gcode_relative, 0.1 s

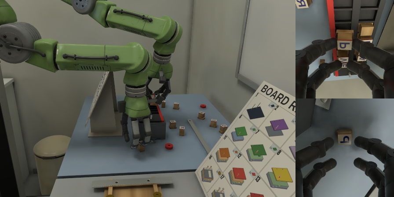R 447 -212 41, 0 0 -100, 35 -94 0, 27, tips 18 -22 146, 18 22 146, -18 22 147, -18 -21 146. L 529 -21 118, -10 31 -94, -99 1 11, 17, tips 19 16 147, 18 -17 147, -18 -11 145, -18 11 145. Base. Camera 405 -883 434, 11 93 -36, 99 -11 2

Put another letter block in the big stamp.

T1 G91 G1 X-0.1 Y-0.5 Z-2.9 A0.0 B0.0 C0.0 S28.4
T2 G91 G1 X-0.6 Y-0.8 Z-4.2 A0.0 B0.0 C0.0 S1.6
T2 M100 (thumb) 0.0 1.0 1.0
T2 M100 (index) 0.0 -1.2 0.3
T2 M100 (middle) 0.0 -0.2 1.0
